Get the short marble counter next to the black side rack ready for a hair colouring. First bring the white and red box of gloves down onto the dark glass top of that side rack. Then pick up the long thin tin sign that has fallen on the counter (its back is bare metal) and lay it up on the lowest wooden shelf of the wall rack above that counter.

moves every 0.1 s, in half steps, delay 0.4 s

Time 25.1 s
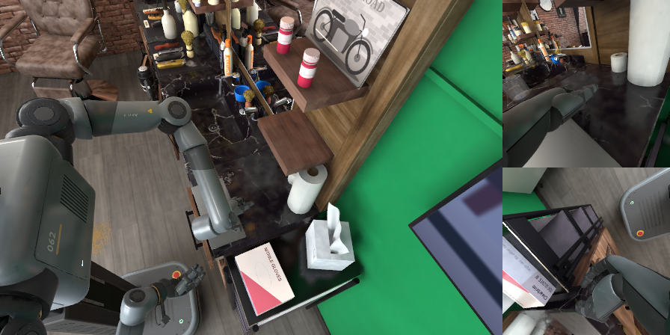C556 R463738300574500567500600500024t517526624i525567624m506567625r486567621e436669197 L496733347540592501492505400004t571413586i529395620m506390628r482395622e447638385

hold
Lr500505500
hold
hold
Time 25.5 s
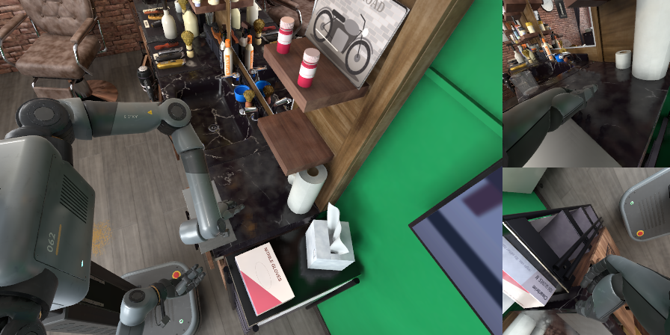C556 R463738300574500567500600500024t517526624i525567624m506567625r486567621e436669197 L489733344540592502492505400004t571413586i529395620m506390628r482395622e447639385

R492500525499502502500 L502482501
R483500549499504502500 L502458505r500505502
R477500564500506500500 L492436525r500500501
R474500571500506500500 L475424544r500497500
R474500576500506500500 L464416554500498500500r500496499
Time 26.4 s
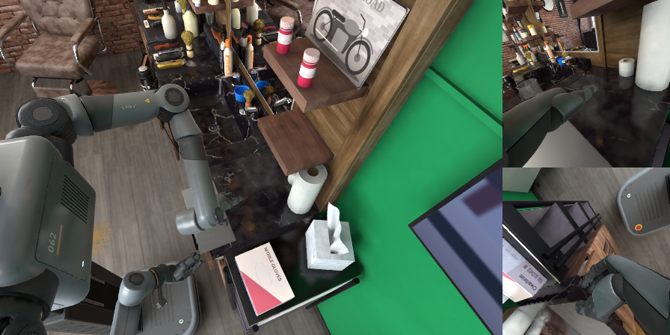C556 R459738313577500564500600500024t517526624i525567624m506567625r486567621e433678207 L487720349540592500492504400004t571413586i529395620m506390628r483399623e445630392

R491500561500502500500 L450464592
R498502556 L451470594
R501502553499500502500 L451472594
R503500549 L451472594500498500500
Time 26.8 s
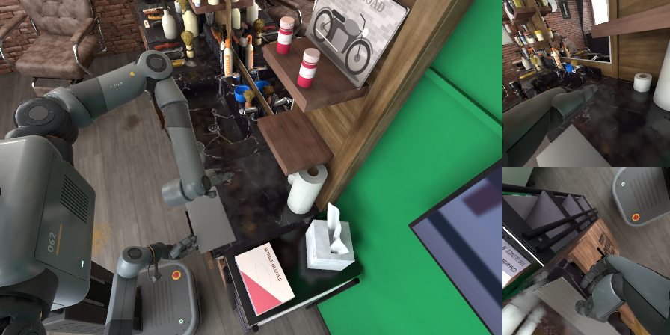C556 R454738330580500560500600500024t517526624i525567624m506567625r486567621e427687223 L478704364540592501493504400004t571413586i529395620m506390628r482396622e433615407

R503500543 L450474596
R504500526 L450474596500496500500
L450472596
L450472596
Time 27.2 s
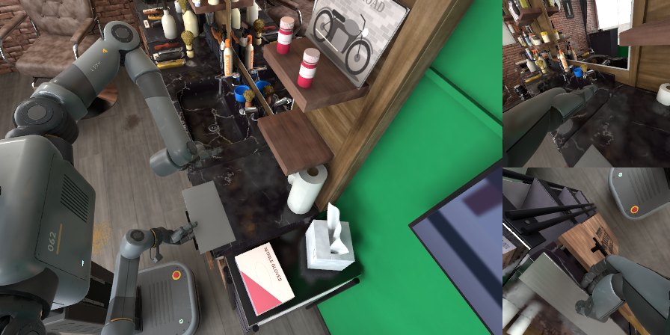C556 R454738343581500559500600500024t517526624i525567624m506567625r486567621e426689235 L467697384540591501495503400004t571413586i529395620m506390628r482396622e410604419

L451474592502498501500
L458478578
L469484561500498500500
R500500500 L485490535
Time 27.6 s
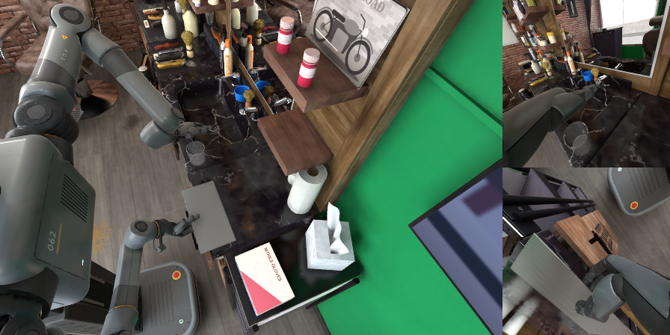C556 R455738349581500559500600500024t517526624i525567624m506567625r486567621e425690241 L457691406540592501496503400004t571413586i529395620m506390628r482396622e379596420

L495496511
hold
hold
Rt500503500i500499500m500497500r500496500
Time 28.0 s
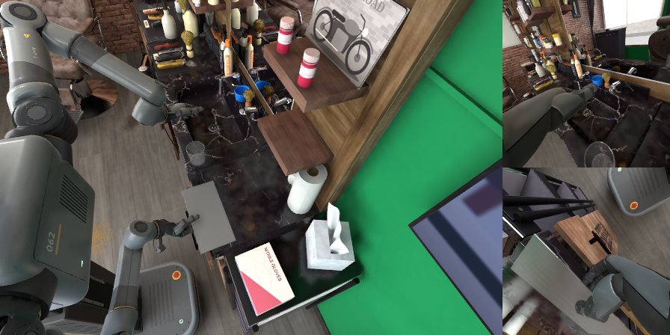C556 R454738348581500559500600500024t517526624i525567624m506567625r486567621e425690241 L448687423540592502497503400004t571413586i529395620m506390628r482396622e358593413

Rt500505500i500497500m500495500r501494500
Rm500495500
Rt500504500i500496500m500495500r501494500
Rt500504500i500496500m500495500r501494500
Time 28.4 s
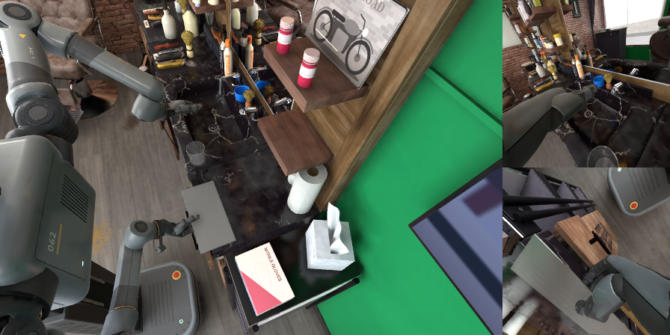C556 R455738348581500559500600500024t517526624i525567624m506567625r486567621e425690241 L448686424540592502497503400004t571413586i529395620m506390628r482396622e356593412

Rt500504500m500495500r501494500
Rt500504500i500496500m500494500r501494499 L500500500
Rt500504500i500496500m500494500r500494499
Rt500499500m500494500
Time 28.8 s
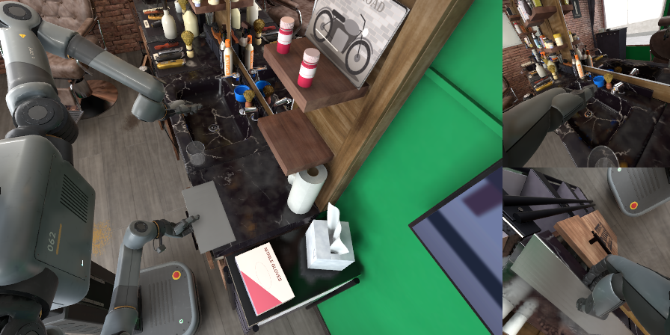C556 R454738348581500559500600500015t517531624i525564624m506562625r486561621e425690241 L448686424540592502497503400004t571413586i529395620m506390628r482396622e356593412

Ri500496501r500498500
R500498500i500496500r500501500
R500480500i500495500r500501500
R502460501t500507498i500496498m500497498r500499500
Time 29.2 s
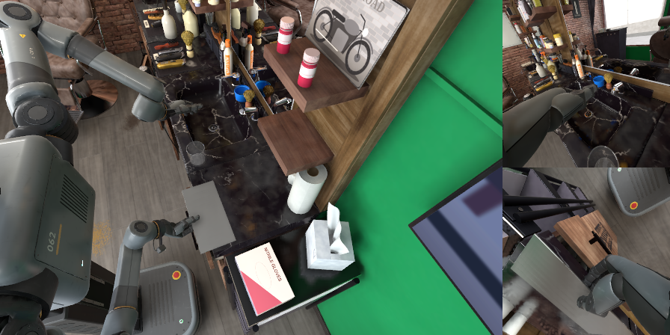C556 R454738348581500559500600500006t517535624i525559624m506555625r487553621e425690241 L448686424540592502497503400004t571413586i529395620m506390628r482396622e356593412

R506446502t502519494i499491496m500494497r500498499
R510436507t503529488i499487493m500491495r500496499
R520424515t504530486i499485493m500490495r500496498
R529412523499500497500m500489495
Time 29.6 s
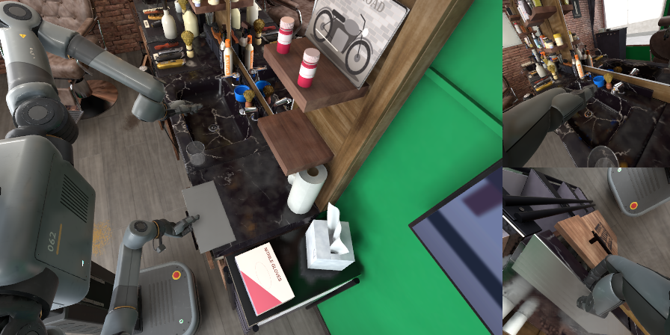C556 R454736349581500559500600500004t517533624i524555625m506552625r487553621e425690240 L448686424540592502497503400004t571413586i529395620m506390628r482396622e356593412

R536406528i499484492m500489494
R537406529t504527487
R535404530499502497500m500489494
R536404528
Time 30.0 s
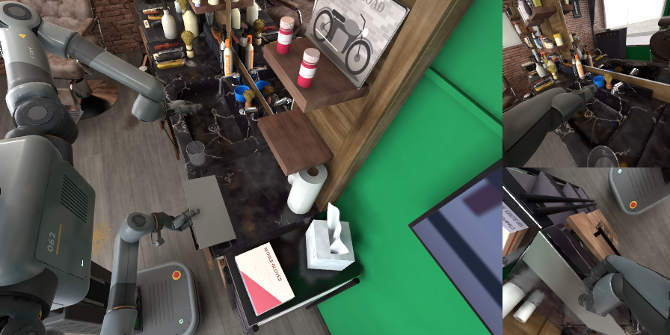C556 R457723350581501559499600500000t517538623i524553624m506552625r487550620e427689239 L448686424540592502497503400004t571413586i529395620m506390628r482396622e356593412

R534402528499500497500
R532402527
R532404527
R535404526499502497500
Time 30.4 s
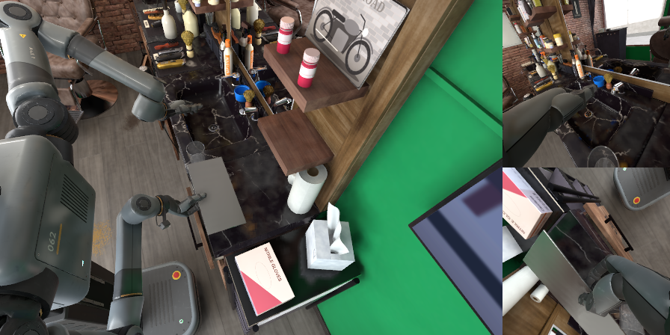C556 R465702356581500559501600498000t517539622i524553624m506551625r487549620e431689246 L448686424540592502497503400004t571413586i529395620m506390628r482396622e356593412

R533402525e552466557
R532402527e579448554
R540406528e592434550
R550418530498500499500e587428542
